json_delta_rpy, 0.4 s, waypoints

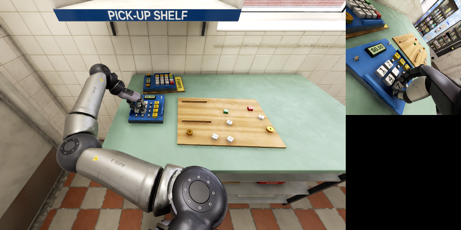R 414 -436 48, 0 0 -100, -94 -35 0, 18, tips 13 23 105, 20 54 105, 6 53 105, -9 37 47. Base. Head -67 45. Camera 83 -76 460, 28 -65 -70, -92 -39 0

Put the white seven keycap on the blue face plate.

{"arm": {"position": {"x": 0.0, "y": 0.0, "z": 4.0}, "rotation": {"roll": 0.3, "pitch": 0.0, "yaw": 0.8}, "grip": 0.40, "thumb": {"thumb_x": -0.1, "thumb_y": -5.9, "thumb_z": 0.0}, "index": {"index_x": -0.2, "index_y": 9.5, "index_z": 0.5}, "middle": {"middle_x": -0.1, "middle_y": 9.9, "middle_z": 0.2}, "ring": {"ring_x": 0.0, "ring_y": -1.0, "ring_z": 4.0}}, "base": {"forward": 0.1, "left": 0.0, "turn_left": 0.0}, "head": {"pan": 0.3, "tilt": 0.0}}
